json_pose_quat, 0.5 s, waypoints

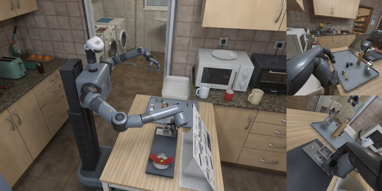R 638 -203 57, 0 0 -100, -11 99 0, 23, tips 17 26 124, 25 65 124, 6 65 124, -13 40 67. L 465 326 220, -1 -66 -75, -98 17 -13, 12, tips 17 -26 108, 26 -66 109, 6 -44 74, -13 -40 66. Base. Camera 552 -1178 1005, -10 82 -56, 99 12 0
{"right": {"position": [0.638, -0.203, 0.057], "rotation": [0.002, 0.056, -0.998, 0.001], "gripper": 0.023, "thumb": [0.017, 0.026, 0.124], "index": [0.025, 0.065, 0.124], "middle": [0.006, 0.065, 0.124], "ring": [-0.013, 0.040, 0.067]}, "left": {"position": [0.465, 0.326, 0.220], "rotation": [0.225, 0.586, -0.730, 0.270], "gripper": 0.012, "thumb": [0.017, -0.026, 0.108], "index": [0.026, -0.066, 0.109], "middle": [0.006, -0.044, 0.074], "ring": [-0.013, -0.040, 0.066]}, "base": [0.000, 0.000, 0.000]}

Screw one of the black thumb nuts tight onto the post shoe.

{"right": {"position": [0.636, -0.204, 0.057], "rotation": [0.005, -0.383, -0.924, 0.001], "gripper": 0.024, "thumb": [0.017, 0.025, 0.124], "index": [0.025, 0.066, 0.124], "middle": [0.006, 0.066, 0.124]}, "left": {"position": [0.464, 0.324, 0.222], "rotation": [0.224, 0.585, -0.731, 0.270], "index": [0.025, -0.066, 0.109], "middle": [0.006, -0.044, 0.075]}}
